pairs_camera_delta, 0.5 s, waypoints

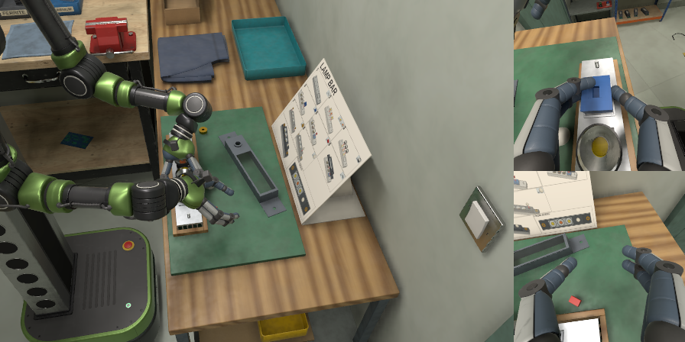R -70 86 1164, 80 33 51, 11 74 -66, 65, tips 0 -42 146, 12 40 147, -12 41 147. L -203 51 1261, 16 98 -11, -98 16 6, 28, tips 0 23 144, 12 -14 144, -12 -29 147. Base. Camera 1058, 3 -67 -74

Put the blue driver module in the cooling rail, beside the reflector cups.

R: position x=+0 y=+0 z=+0 grip=-1 thumb thumb_x=+0 thumb_y=+0 thumb_z=+0 index index_x=+0 index_y=+0 index_z=+0 middle middle_x=+0 middle_y=+0 middle_z=+0 | L: position x=+0 y=+6 z=+5 rotation rx=+1.6 ry=+0.7 rz=-2.8 grip=-15 thumb thumb_x=+0 thumb_y=-11 thumb_z=-3 index index_x=+0 index_y=+0 index_z=+0 middle middle_x=+0 middle_y=+19 middle_z=-6 | base forward=+0 left=+0 turn_left=+0.0
